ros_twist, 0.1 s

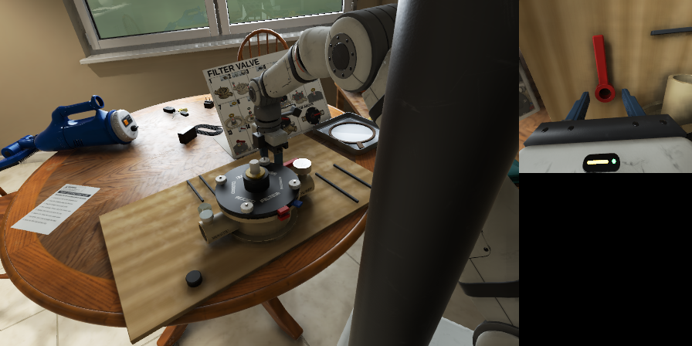R 381 566 44, -1 0 -100, -40 -92 0, 60. Base. Camera -214 145 529, 64 51 -57, 56 -82 -10

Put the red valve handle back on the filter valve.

twist: {linear: {x: 0.000, y: -0.001, z: -0.044}, angular: {x: 0.00, y: 0.00, z: 0.00}}
gripper: {position: 0.060}
cmd_vel: {linear: {x: 0.000, y: 0.000}, angular: {z: 0.00}}
